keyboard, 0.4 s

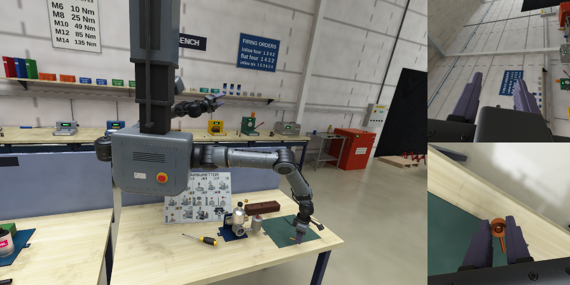R 540 775 903, 1 100 0, -48 0 -88, 21. L 54 65 1191, 70 -31 64, -1 89 45, 46. Base. Camera 841, 2 27 96, 100 -9 0

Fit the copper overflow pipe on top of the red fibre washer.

R> a59 r67 w29 e36 x6
